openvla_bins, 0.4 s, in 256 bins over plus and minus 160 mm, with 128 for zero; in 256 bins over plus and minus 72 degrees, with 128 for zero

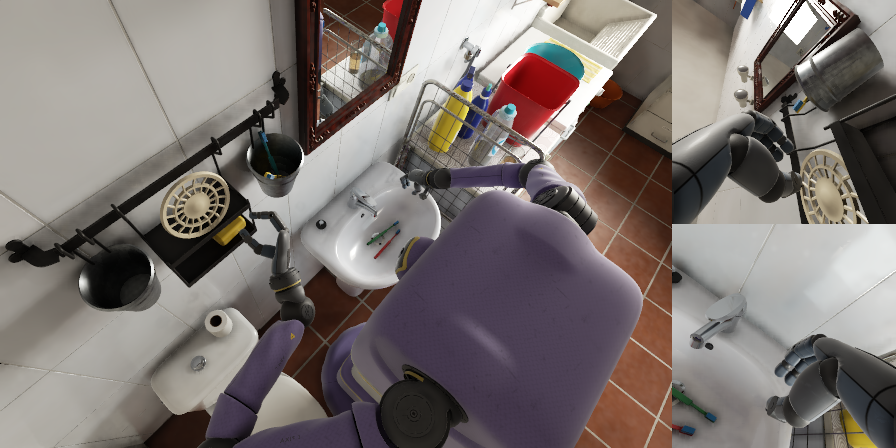R 290 -138 1424, -4 44 90, -61 -72 33, 26, tips 17 19 105, 26 61 106, 7 61 106. L -175 3 752, -85 -53 -4, -53 85 3, 26, tips 17 -19 106, 26 -61 106, 7 -61 106. Camera 2173, 7 -45 -89

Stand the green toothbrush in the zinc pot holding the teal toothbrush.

126 139 151 128 128 128 79 128 128 128 128 128 128 128 128 128 127 139 150 128 128 128 79 128 128 128 128 128 128 128 128 128
